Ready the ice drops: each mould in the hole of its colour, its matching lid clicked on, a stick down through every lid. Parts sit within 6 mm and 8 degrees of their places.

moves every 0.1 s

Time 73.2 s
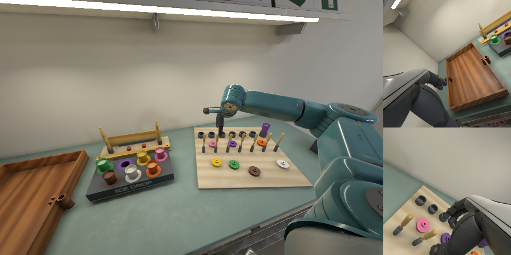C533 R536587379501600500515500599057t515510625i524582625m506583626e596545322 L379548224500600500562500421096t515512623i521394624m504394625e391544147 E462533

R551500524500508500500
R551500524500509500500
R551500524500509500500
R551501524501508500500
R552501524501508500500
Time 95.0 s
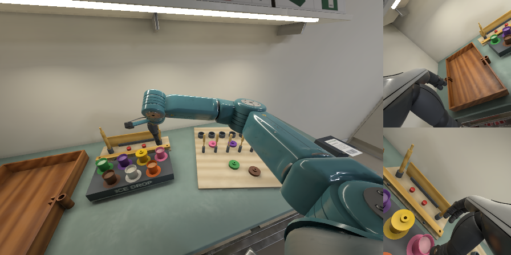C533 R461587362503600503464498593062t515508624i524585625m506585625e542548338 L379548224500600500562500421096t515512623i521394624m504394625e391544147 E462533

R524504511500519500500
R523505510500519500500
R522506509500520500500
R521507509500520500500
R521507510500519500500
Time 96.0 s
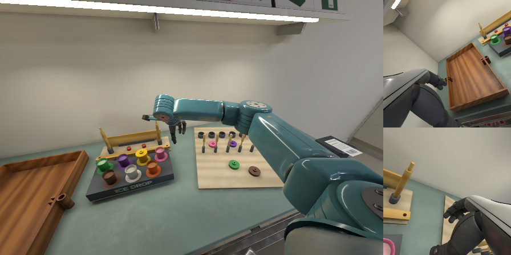C533 R485593373502600501537498593062t515508624i524585625m506585625e547549338 L379548224500600500562500421096t515512623i521394624m504394625e391544147 E462533

R520507508500519500500e500487501
R519507509500519500500e501491500
R519506509501520501500e499492500
R520507508501519501500e500491500
R520508509500519500500e500490499
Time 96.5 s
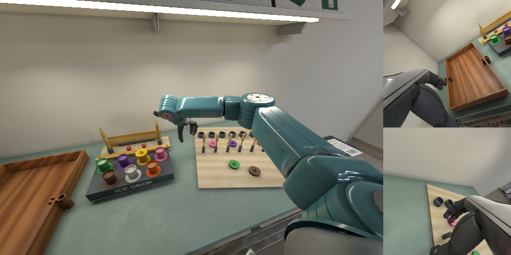C533 R496597377502600501568498574062t515508624i524585625m506585625e548543339 L379548224500600500562500421096t515512623i521394624m504394625e391544147 E462533

R521508510500519500500e500490499
R521508509500519500500e499496500
R522508509500519500500e501502500
R522508510500519500500e500501500
R524509510500519501500
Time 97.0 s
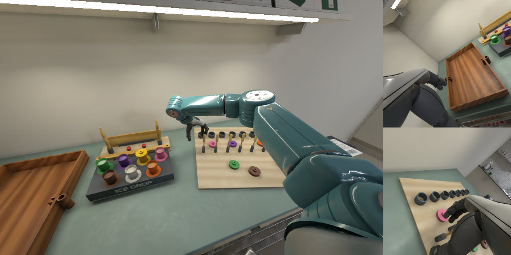C533 R507601383501600500589499546062t515508624i524585625m506585625e548541338 L379548224500600500562500421096t515512623i521394624m504394625e391544147 E462533

R525510511500519501500
R527512512500519500500
R528514512500519500500
R532516514500519500500
R533518514500515500500
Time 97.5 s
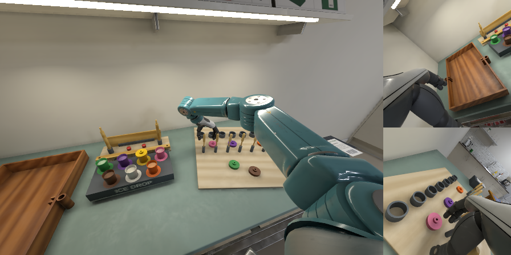C533 R522608389500600500599500512062t515508624i524585625m506585625e549546339 L379548224500600500562500421096t515512623i521394624m504394625e391544147 E462533

R529520512500508500500
R521517509
R510509505
R502502501501500500500
hold
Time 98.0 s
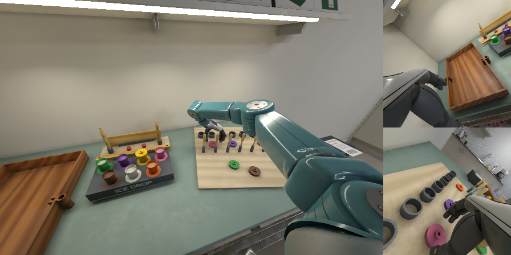C533 R531614393500600499600500504062t515508624i524585625m506585625e551549338 L379548224500600500562500421096t515512623i521394624m504394625e391544147 E462533

R500500500
R500503500t500506500i500495500m500496500
R500509499t500507500
R499514499t500506500i500495500m500495500
R499514499t500505500i500495500m500496500
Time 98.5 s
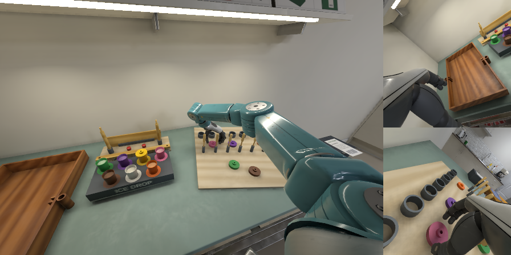C533 R531618393500600500600500504052t515514624i524580625m506581625e551551338 L379548224500600500562500421096t515512623i521394624m504394625e391544147 E462533

R500511500t500504500i500495500m500496500
R501507500i500495500m500496500
R500503500t500499500i500495500m500496500
R500502500i499500500m500496500
Rm500496500
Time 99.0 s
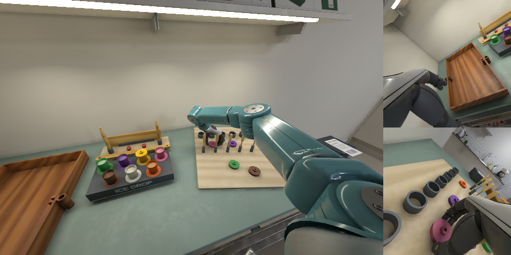C533 R531621393500600500600500504045t515515624i524575625m506575625e550552338 L379548224500600500562500421096t515512623i521394624m504394625e391544147 E462533

Rt500502500i499499500m500501500
Rt501506500i500496500m501500500
Rt501510499i500494499m500498499
Rt501511499m500496499
Rt500511499i499493499m500495499
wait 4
R500499500
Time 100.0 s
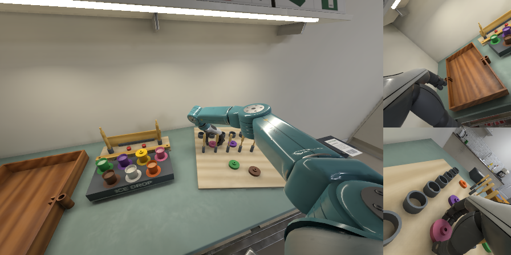C533 R531621393500600500600500504043t515516624i524575625m506574625e550552338 L379548224500600500562500421096t515512623i521394624m504394625e391544147 E462533

R499486500
R497471500500499500500
R489458500500495500500e501476501
R479454500500490500500
R466461500499485500500
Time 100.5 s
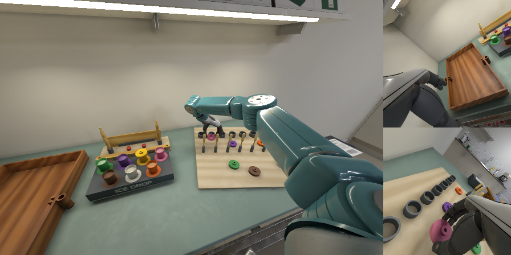C533 R526605393500600500599500511043t514516624i524575625m506574625e551543339 L379548224500600500562500421096t515512623i521394624m504394625e391544147 E462533

R457473499499482500500
R454484499500481500500
R455491499501481500500
R457495497500480500500
R459496494500480500500
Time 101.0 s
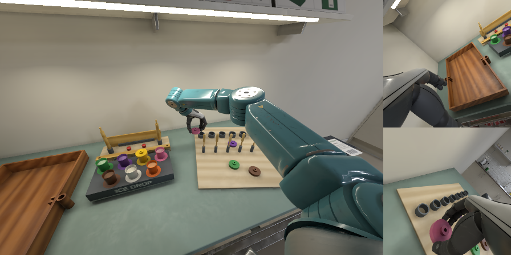C533 R503596392500600500589500545043t514516624i524574625m506574625e539539338 L379548224500600500562500421096t515512623i521394624m504394625e391544147 E462533

R460496490500481500500
R461496486500481500500
R463495480500481501500
R464495475500481501500
R465495469500481500500
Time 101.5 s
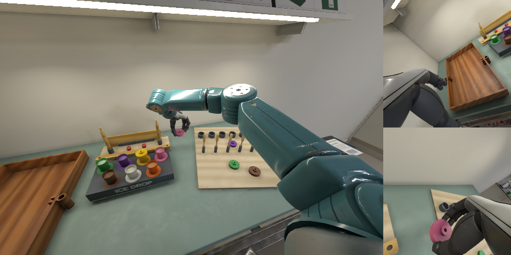C533 R483594383500600500568500573043t514516625i524574625m506574625e532537336 L379548224500600500562500421096t515512623i521394624m504394625e391544147 E462533

R465496463500481500500
R466497459500483500500
R467500460500487500500t502511498i500495499
R473506467499492500500
R481512477
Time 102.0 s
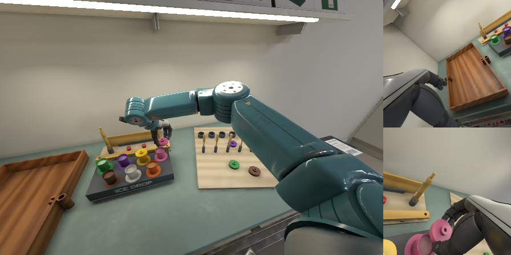C533 R467593365500600501547499588043t515517624i524575625m506574625e526535334 L379548224500600500562500421096t515512623i521394624m504394625e391544147 E462533

R491510489
hold
R500500500
hold
R500501500
R500505500499500501500
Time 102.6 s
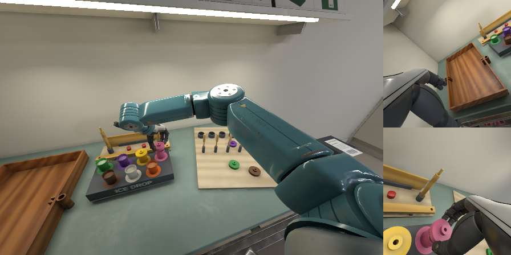C533 R463596360500600500546500589043t515517624i525575625m506574625e523536334 L379548224500600500562500421096t515512623i521394624m504394625e391544147 E462533

R501509500497500501500
R500510500
R500509501
R500507501
R500505500
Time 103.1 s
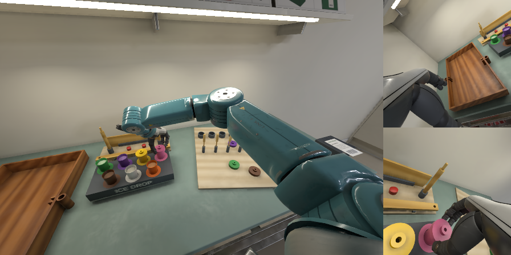C533 R463601360499600497546503589043t516517624i525575625m506574625e524539334 L379548224500600500562500421096t515512623i521394624m504394625e391544147 E462533

R500503500
hold
hold
R500503500t501517497i499491499m499493498
R500506500t501523495i498488498m499490497
R500508500t501524495
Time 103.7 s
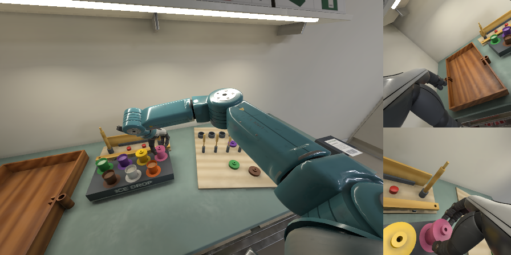C533 R463602360499600497546503589042t515517624i525575625m506574624e523539334 L379548224500600500562500421096t515512623i521394624m504394625e391544147 E462533

R500510500t502524495i498487498m500489498
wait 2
R501508500499500499500
hold
Rt502519496i499491498m500492498
R500504499t500506500i500497500m500497500
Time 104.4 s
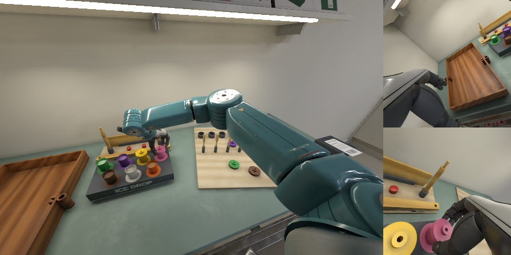C533 R463602361499600498546502589042t515517624i524574625m505573625e523540334 L379548224500600500562500421096t515512623i521394624m504394625e391544148 E462533

R500500499t500499500i500501500m500501500
R500500499t500499500i500501500
Rt500499500i500502500m500502500
Rt500498500i500502500m500502500
R500500500t500495500i500507500m500507500
Rt500493500i499509500m500509500
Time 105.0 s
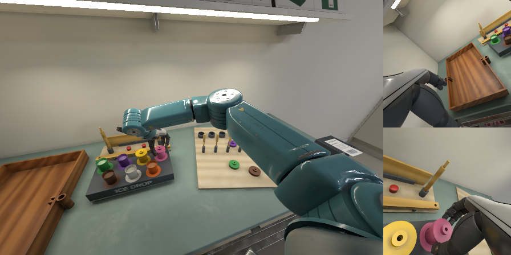C533 R463602360500600497546503589050t515513624i525578625m505578625e523539334 L379548224500600500562500421096t515512623i521394624m504394625e391544147 E462533

Rt500495500m501507500
hold
R500498500m501502500
R501487500
R503475500
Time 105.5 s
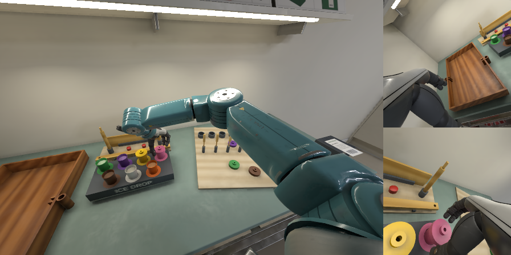C533 R463600360500600497546503589062t515508624i524585625m506585625e524538334 L379548224500600500562500421096t515512623i521394624m504394625e391544147 E462533

R515472499500498500500
R530478498500496500500
R543489498500491500500
R549498498500486500500
R549505497500484500500
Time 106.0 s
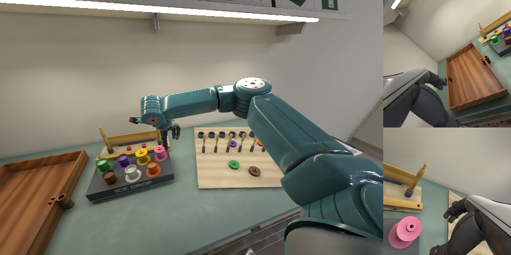C533 R480591359500600498534502594063t515507624i524585625m506585625e544533337 L379548224500600500562500421096t515512623i521394624m504394625e391544147 E462533

R547509497500483500500
R543510497500482500500
R541511498500482500500
R539511498500482500500
R538511497500482500500
